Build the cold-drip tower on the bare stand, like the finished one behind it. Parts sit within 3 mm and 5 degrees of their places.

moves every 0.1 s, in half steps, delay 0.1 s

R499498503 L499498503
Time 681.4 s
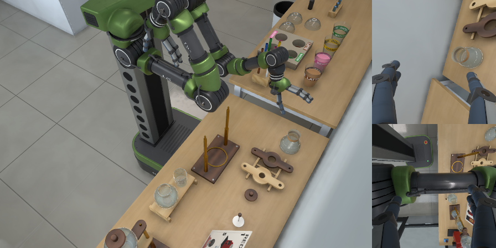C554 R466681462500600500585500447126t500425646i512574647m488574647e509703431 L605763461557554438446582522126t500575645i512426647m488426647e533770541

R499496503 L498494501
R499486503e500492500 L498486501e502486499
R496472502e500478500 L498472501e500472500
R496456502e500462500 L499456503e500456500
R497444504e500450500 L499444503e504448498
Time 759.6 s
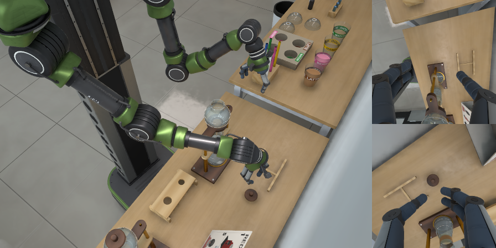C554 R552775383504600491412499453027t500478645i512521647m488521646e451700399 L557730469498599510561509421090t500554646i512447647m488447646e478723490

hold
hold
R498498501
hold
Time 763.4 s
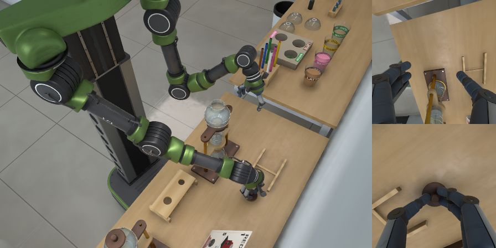C554 R553814382504599491411500454012t500485645i512514646m488515646e457723397 L556760468498599510561509421090t500554646i512447647m488447646e478753490

Rt500506498i500496499
Rt500507498i500497499m500490497
Rt500508497
hold
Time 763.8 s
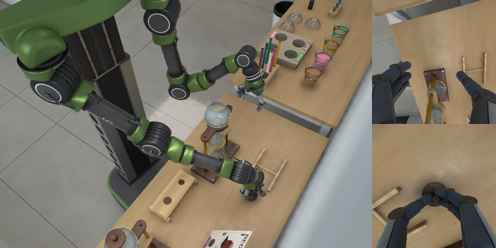C554 R553814382504599491411500454008t500488644i512510645m488515646e457723397 L556760468498599510561509421090t500554646i512447647m488447646e478753490

R496494500e502494499 L496494502
R496484500t500507498e502484499 L496484502e502486499
R497468499m500491497e502470499 L496470502e502470499
R497452499t500506498e500458500 L497456499e504458498
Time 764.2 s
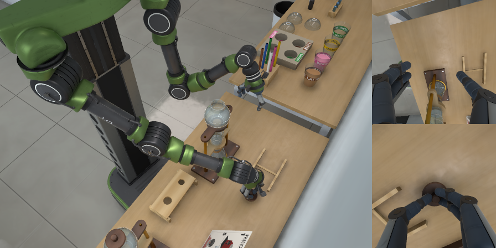C554 R553813382504599491411500454007t500488644i512510645m488515646e457723397 L556759469498599510561509421090t500554646i512447647m488447646e478752490

R496440500i500498499e496456500 L497442499e508450498
R496436502m500492497e494454501 L497436499e510448497
R496440502t500505498e498452501 L497440499e508448498
R498444501e500448500 L497446499e504450500
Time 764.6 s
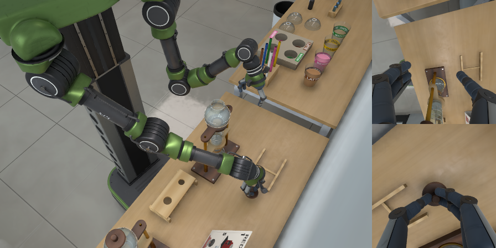C554 R553804382504599491411500454008t500488644i512510645m488515646e456716398 L557750469498599510561509421090t500554646i512447647m488447646e479744490

R496450500e504446498 L497452499e502450499
R497450499i500499500e504446498 L498450501e502450499
R496452500e504446498 L496452502e500450500
R496450500e504446498 L496450502e502450499
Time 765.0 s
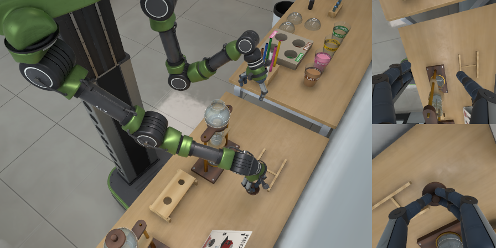C554 R553795382504599491411500454008t500488644i512510645m488515646e456708398 L557741468498599510561509421090t500554646i512447647m488447646e479736490

R496448502e502446499 L496450500e500450500
R498448501e504446498 L497450499e502450499
R498448501e502448499 L497448499e504450498
R497448499t500504499e502448499 L497448499e504450498
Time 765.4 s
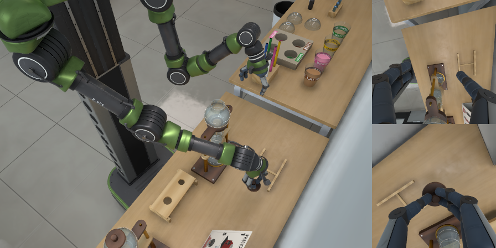C554 R553786383504599491411500454008t500488644i512511645m488515646e456699398 L556733469498599510561509421090t500554646i512447647m488447646e479727490

R496448500e502448499 L497448499e502450499
R496450500m500493497e504446498 L496450500e500448500
R496456500e508442498 L496456500e496450500
R496466500e513440495 L496468500e494456501
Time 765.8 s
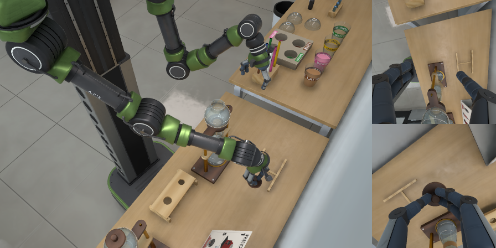C554 R553778382504599491411500454008t500487645i512511645m488515646e456691398 L557724469498599510561509421090t500554646i512447647m488447646e479718490

Rt500504499e511458496 Le496472500
hold
Rm500494498
L498496501
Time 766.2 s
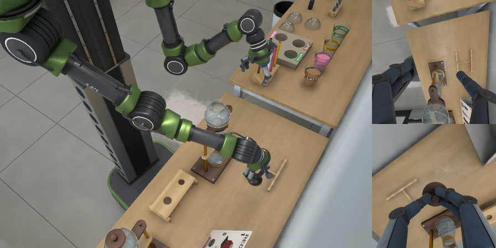C554 R553774382504599491411500454008t500487645i512511645m488515646e457683397 L556720469498599510561509421090t500554646i512447647m488447646e477713490

hold
Rt500503499i500501500
R496494502
R498482508500498500500
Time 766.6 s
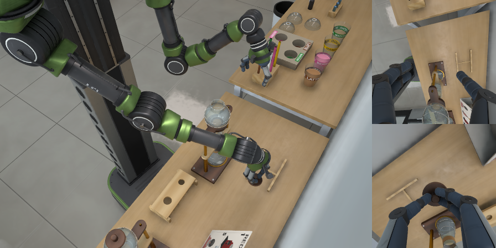C554 R553774382504599491411500454008t500487645i512511645m488515646e457684397 L557720469498599510561509421090t500554646i512447647m488447646e478713490

R501464518500494500500i500499500m500495498
R500434534500486500500
R499408548500480500500
R494388560500478500500t500504498i500498499m500493498
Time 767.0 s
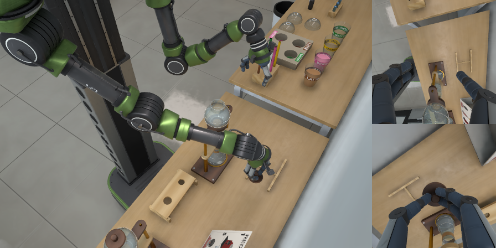C554 R553769385505599491413500451009t500487645i512511646m488515646e454687399 L557720469498599510561509421090t500554646i512447647m488447646e478713490

R488380566503476501500
R477378567503476501500t500506498i500497499m500492498
R470378566503476501500t500507498i500497499m500491497
R462380564501478502500t500508497i500496499
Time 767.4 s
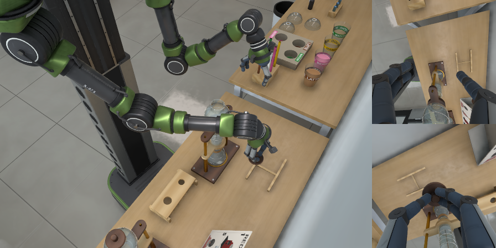C554 R552749396506600492421500439008t500487645i512511645m488515646e449692404 L557720469498599510561509421090t500554646i512447647m488447646e478713490

R457380562502480504500
R451382561502482504500t500506498i500497499m500492497
R448382560502482504500t500505498i500498499m500493497
R442388561501482502500m500493498
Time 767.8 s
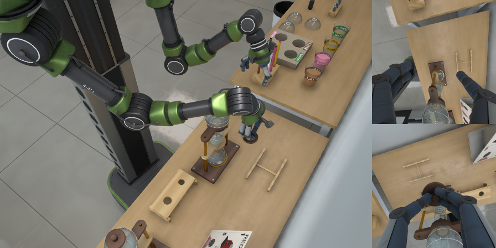C554 R545729407506600493429500430007t500488645i512510645m488515646e446695407 L557720469498599510561509421090t500554646i512447647m488447646e478713490

R435394565501480502500t500504499i500499500m500494498
R424412569502480504500m500493498
R413434575502480504500
R408466573502482504500m500494498
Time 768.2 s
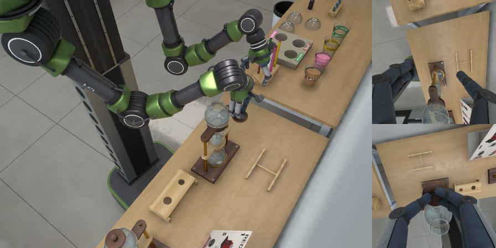C554 R534710418507600494437500422008t500487645i512511646m488515647e444696411 L557720469498599510561509421090t500554646i512447647m488447646e478713490

R410490569504486503500t500504499i500499500m500495498
R431504549501490502500t500503499i500501500
R455506531501494502500t500502499m500496498
R478504514m500496499
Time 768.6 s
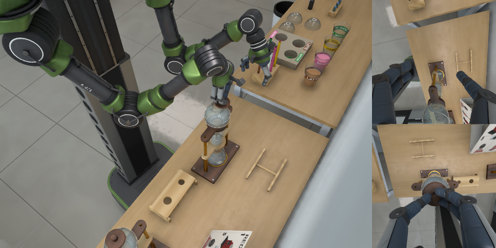C554 R520706430506600496445500417009t500487645i512511646m488515647e436701415 L556720469498599510561509421090t500554646i512447647m488447646e478713490

Rt500501500
hold
Rt500502499m500495498
Rt500503499i500499500
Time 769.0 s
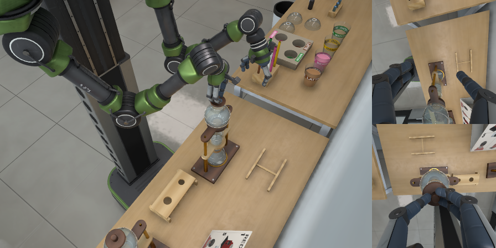C554 R517707431505600496446499416010t500486646i512511646m488515647e435702415 L557720469498599510561509421090t500554646i512447647m488447646e478713490

hold
R496498500502500499500
R496500500
R496506500m500496499
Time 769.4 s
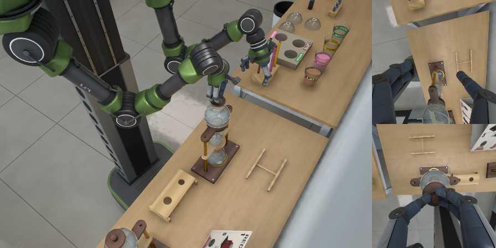C554 R517707431505600496446500416009t500486646i512511646m488514646e435702415 L557720469498599510561509421090t500554646i512447647m488447646e478713490

R496510502503500501500
R496514502
R496516502
R496518500
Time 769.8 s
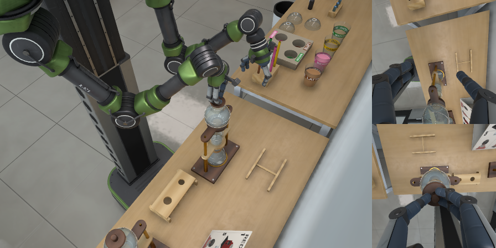C554 R517709432505600498446501416009t500486646i512511646m488515647e434703415 L557720469498599510561509421090t500554646i512447647m488447646e478713490

R497516499
R497512499
hold
Rm500496499
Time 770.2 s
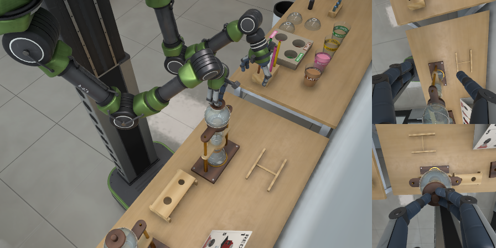C554 R517712432505600498446501416009t500486646i512511646m488515647e432703415 L557720469498599510561509421090t500554646i512447647m488447646e478713490

hold
hold
Rt500501500m500498500
Rt500499500m500500499
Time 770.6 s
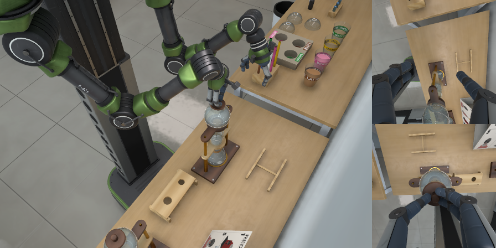C554 R517712432505600498446501416009t500486646i512511646m488515647e432703415 L557720469498599510561509421090t500554646i512447647m488447646e478713490

Rt500498500i500502500m500501500
Rt500497500i500503500m500503500
Rt500496500i500505500m500504500
Rt500492500i500509500m500508500
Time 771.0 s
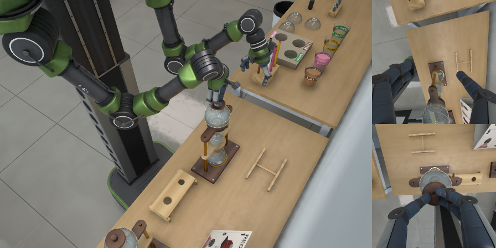C554 R517712432505600498446501416013t500484646i512512646m488516647e432703415 L557720469498599510561509421090t500554646i512447647m488447646e478713490

Rm500505500
hold
Ri500503501
hold
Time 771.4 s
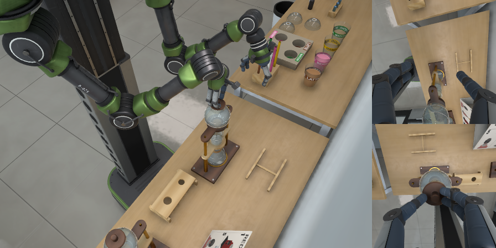C554 R517712432505600498446501416027t500477646i512520646m488522647e432703415 L557720469498599510561509421090t500554646i512447647m488447646e478713490

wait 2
R496498500
R496494500
R496482500
R496464502
R501440506502500499500
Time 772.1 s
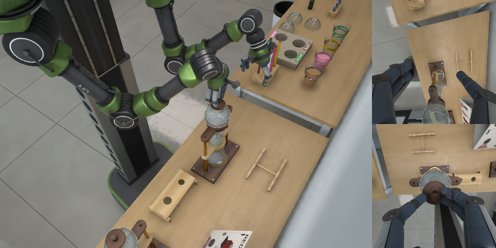C554 R517710432505600498446501416029t500476646i512522647m488522647e433703415 L557720469498599510561509421090t500554646i512447647m488447646e478713490

R509414513
R515400524504502498500
R516396537
R510414540499504498500
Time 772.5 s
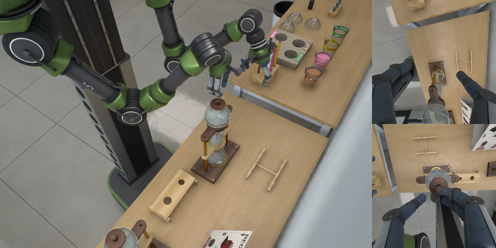C554 R519696434506600499445502416029t500476646i512522647m488522647e440699416 L557720469498599510561509421090t500554646i512447647m488447646e478713490

R505440534
R500468521
hold
hold
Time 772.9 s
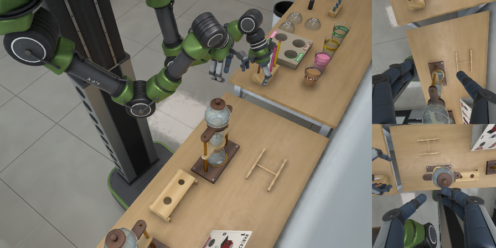C554 R521686440506600498444502417029t500476646i512522647m488522647e448694419 L557720469498599510561509421090t500554646i512447647m488447646e478713490

hold
hold
hold
hold
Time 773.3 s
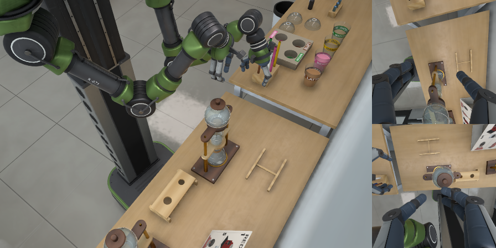C554 R521686440506600498444502417029t500476646i512522647m488522647e448693420 L557720469498599510561509421090t500554646i512447647m488447646e478713490

hold
R496498500
hold
hold
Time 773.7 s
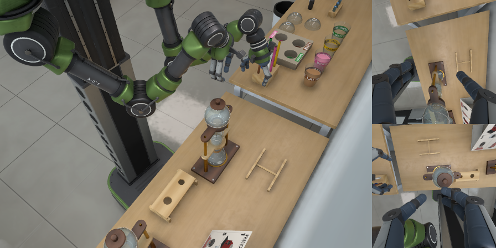C554 R521686440506600498444502417029t500476646i512522647m488522647e448693420 L557720469498599510561509421090t500554646i512447647m488447646e478713490

hold
hold
hold
hold
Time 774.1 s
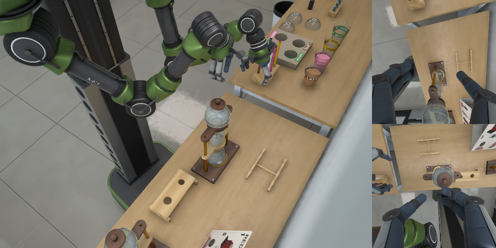C554 R521686440506600498444502417029t500476646i512522647m488522647e448693420 L557720469498599510561509421090t500554646i512447647m488447646e478713490

done
